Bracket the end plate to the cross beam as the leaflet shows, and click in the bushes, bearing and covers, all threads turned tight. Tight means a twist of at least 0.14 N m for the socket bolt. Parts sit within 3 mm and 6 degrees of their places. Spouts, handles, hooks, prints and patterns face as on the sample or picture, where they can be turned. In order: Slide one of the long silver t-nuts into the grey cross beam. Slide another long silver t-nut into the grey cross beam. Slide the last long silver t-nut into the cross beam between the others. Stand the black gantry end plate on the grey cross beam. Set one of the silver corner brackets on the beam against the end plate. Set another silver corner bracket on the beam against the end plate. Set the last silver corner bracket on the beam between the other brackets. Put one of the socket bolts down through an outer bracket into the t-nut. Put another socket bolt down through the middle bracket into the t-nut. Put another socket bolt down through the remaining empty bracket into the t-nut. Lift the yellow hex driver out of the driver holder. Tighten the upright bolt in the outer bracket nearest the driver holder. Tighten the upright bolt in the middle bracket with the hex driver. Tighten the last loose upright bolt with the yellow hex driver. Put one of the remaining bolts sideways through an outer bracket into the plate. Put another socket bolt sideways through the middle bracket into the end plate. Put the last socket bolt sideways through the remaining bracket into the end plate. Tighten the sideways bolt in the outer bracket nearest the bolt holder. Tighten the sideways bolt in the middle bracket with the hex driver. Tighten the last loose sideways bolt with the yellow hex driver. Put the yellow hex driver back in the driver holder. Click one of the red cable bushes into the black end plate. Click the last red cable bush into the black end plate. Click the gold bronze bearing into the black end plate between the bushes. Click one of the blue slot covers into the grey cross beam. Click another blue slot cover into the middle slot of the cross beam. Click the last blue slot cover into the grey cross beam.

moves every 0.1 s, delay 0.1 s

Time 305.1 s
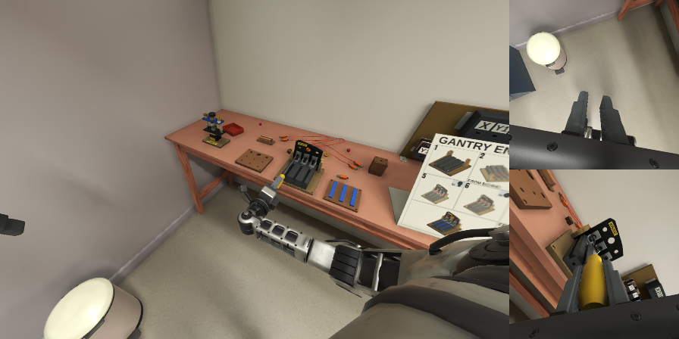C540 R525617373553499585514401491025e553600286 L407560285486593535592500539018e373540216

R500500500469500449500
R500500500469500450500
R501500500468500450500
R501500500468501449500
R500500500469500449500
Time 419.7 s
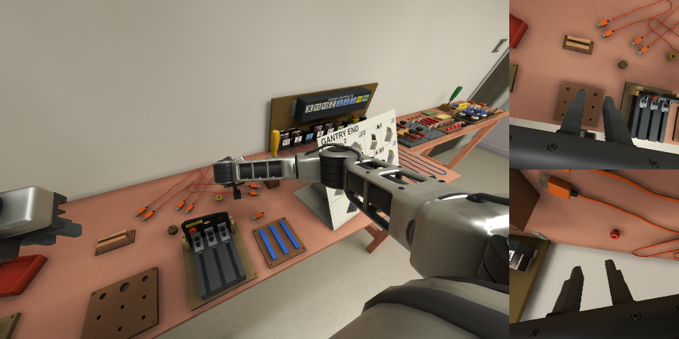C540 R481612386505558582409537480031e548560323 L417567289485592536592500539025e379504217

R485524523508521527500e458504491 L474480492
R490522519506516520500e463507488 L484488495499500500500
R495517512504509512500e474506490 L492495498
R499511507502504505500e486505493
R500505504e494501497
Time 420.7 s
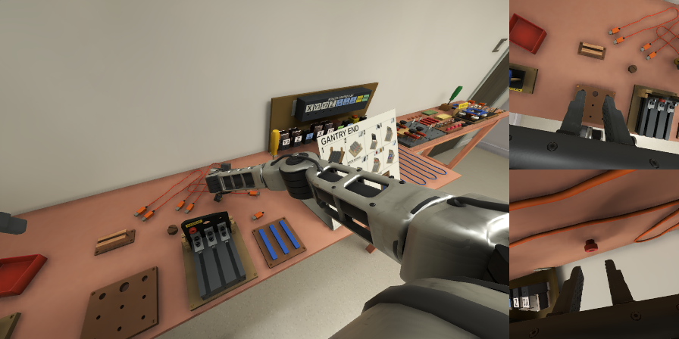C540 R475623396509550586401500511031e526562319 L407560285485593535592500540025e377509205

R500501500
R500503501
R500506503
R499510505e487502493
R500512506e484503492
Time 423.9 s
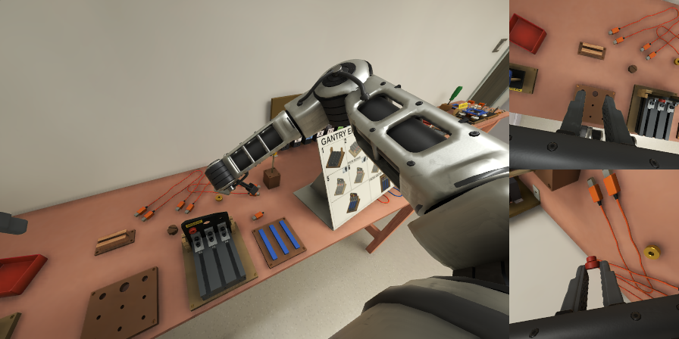C540 R479602363496567574480572433017e539523327 L407560285485593535592500540025e377509205

R501488447497466472500
R500491443497465473500
R500493440497464473500
R501495439498464474500
R501496442498464475500e476476486
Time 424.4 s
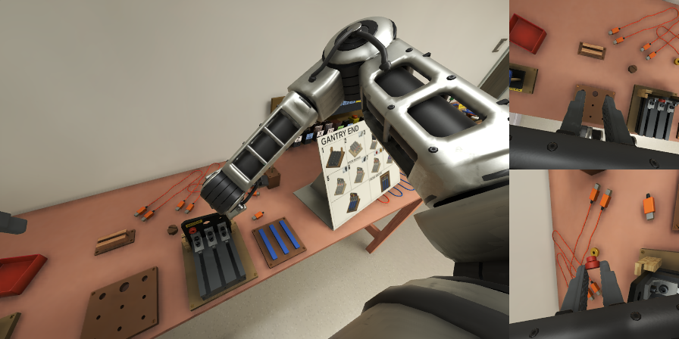C540 R480596334488575565558558443017e538511324 L407560286485593535592500540025e377509205

R500501452499464475500
R500506463500463476500
R499513476500462477500
R499517487500462479500
R498519496500465482500e496502499
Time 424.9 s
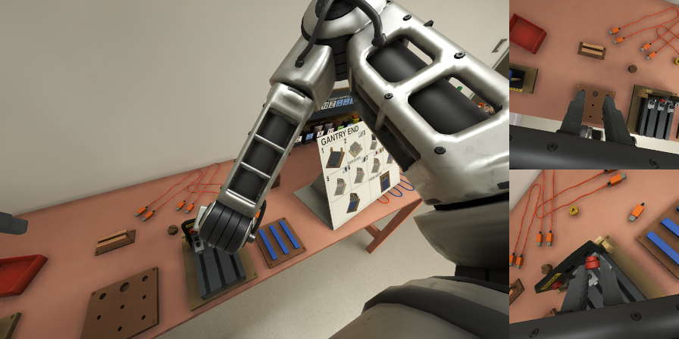C540 R480599313482583554598521499017e527502318 L407560285485593535592500540025e377509205

R498519500500470485500e506513508
R497517505500478489500e510520512
R496514508501486493500e509520511
R496510508e506516508
R497506505500498499500e506512506
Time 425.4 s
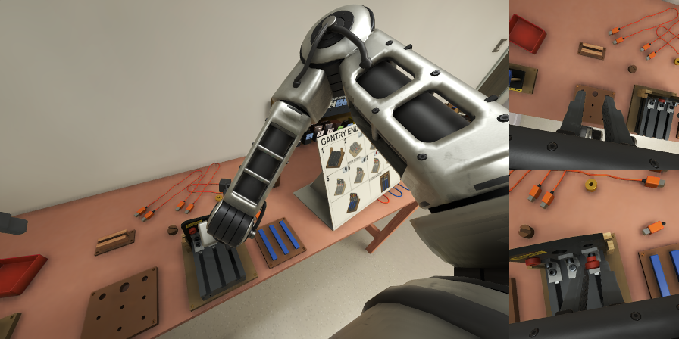C540 R479608315480586546592500540017e529508321 L407560285485593535592500540025e377509205

R498502503
hold
R500500500
R500500500
hold
R499500501e502503501
R499499502e506506503
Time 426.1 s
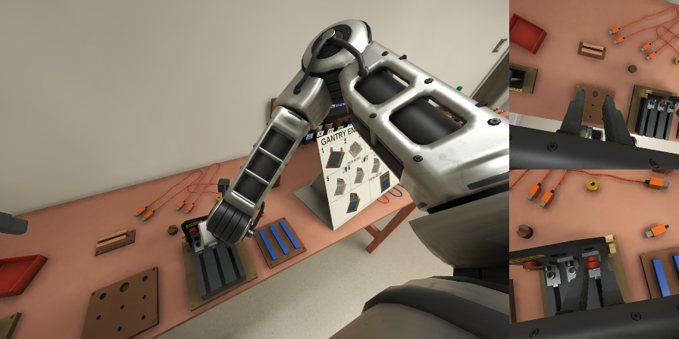C540 R479609316480587546591500541017e531512323 L407560285485593535592500540025e377509205

R498499503501501500500e507508505
R498499504e504507503
R498500504
R498500505
R498500505
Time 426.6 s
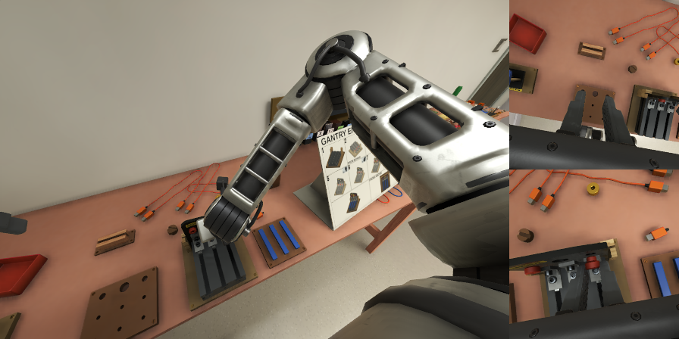C540 R478609318480586547592500540017e533514324 L407560285485593535592500540025e377509205

R498500505
R498500504
hold
hold
hold
hold
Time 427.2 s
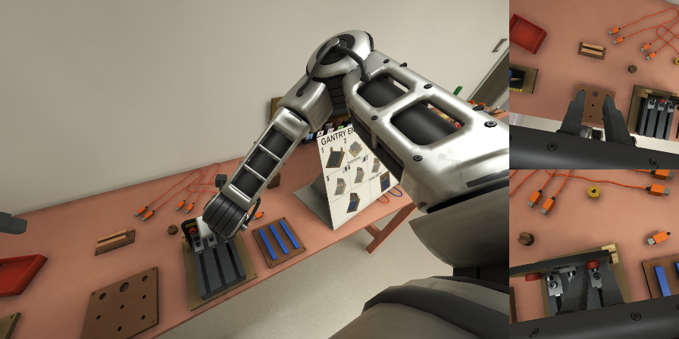C540 R477609320480586546592500540017e533514324 L407560285485593535592500540025e377509205

R499500503
R498500505
R497500507e504503502
R495500510501500501500e506506503
R494500513e506508503
R493500515e506508503
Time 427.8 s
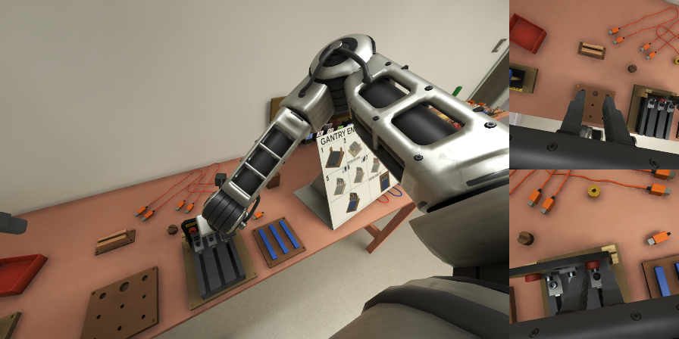C540 R476609320480587545592500540017e534515326 L407559286485593535592500540025e377509206

R492500517e504506502
R492500518
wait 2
R492500517
R493500515
R494500512
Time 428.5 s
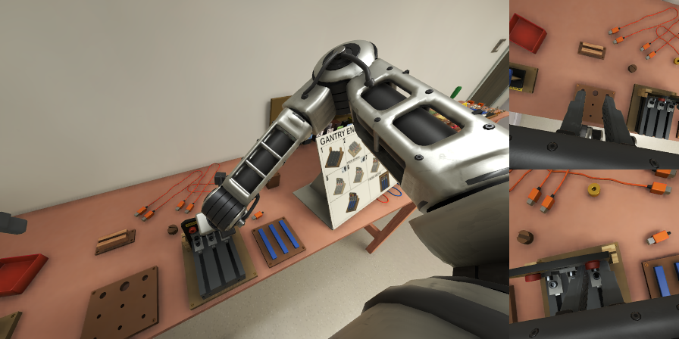C540 R476609321481588544591500540017e536517327 L407559286485592535592500540025e377509206

R496500508
R498500504
R499500500
R500500498
R501500497
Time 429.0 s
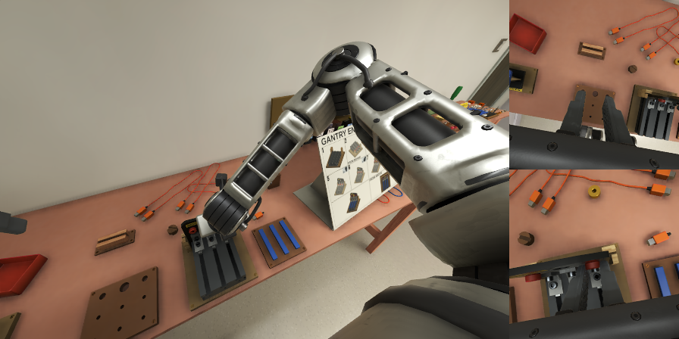C540 R477609320480587546592500540017e536518326 L407560285485593535592500540025e377509205

hold
hold
hold
R501500497 L503503505501497498515
R501500498 L507507511502494495500
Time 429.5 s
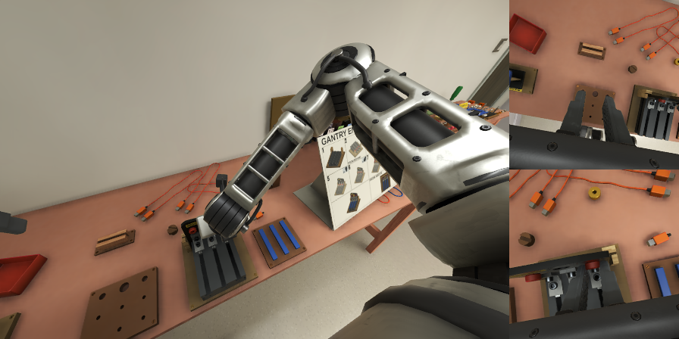C540 R477609320479586547592500540017e536518326 L407560286485593535592500540025e377509205

R500500498 L513513522504489491500
R500500499500500500510 L518519531507484486500
R500500499500500500507 L523526540508479482500
L525530544508476478500
R501498499 L526532546507475475500e504507540
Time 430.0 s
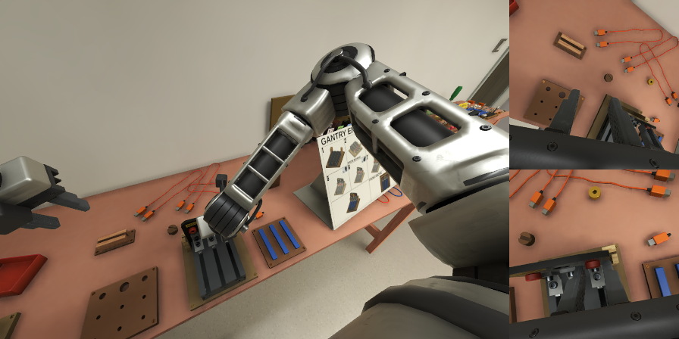C540 R477609320479586547591500541024e536518326 L416570301496591541574475563040e378507218

R502495497 L526533546507474473500e505513539
R504489495 L527534545506473471500e505520538
R508482494499501500500 L527534544504473469500e505527536
R516474497498500499500 L526534544503474469500e507533535
R525468502498500499500 L526534543503474469500e508537531
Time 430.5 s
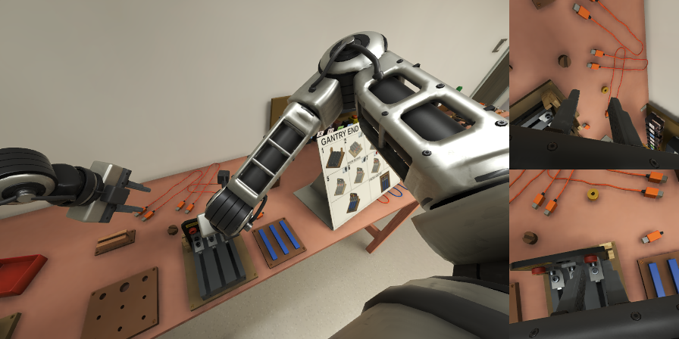C540 R479603318480586546592500540024e538515325 L430588325519583552515445582040e381516239

R533463510497500499500 L529534541501475468500e512541531
R539460516497500498500 L532534539499477467500e515545529
R542459519496500498500e574486482 L535533537496478465500e519547527
R543459520496500498500e577499477 L536533536495479464500e523547525
R543459521496500498500e572509473 L536534535494480465500
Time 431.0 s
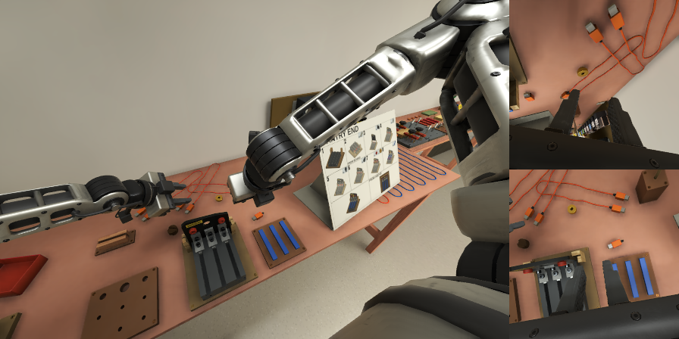C540 R499582324482589541592500540024e568502319 L448606346540567562449460576040e388537255

R542459521496500498500e562517472 L534532533495482468500
R539463520496501498500 L527529528496486474500
R534469517497501498500 L519526522497490481500
R524478512498500498500 L510520514498494489500
R515486508499500498500 L505512508500497496500
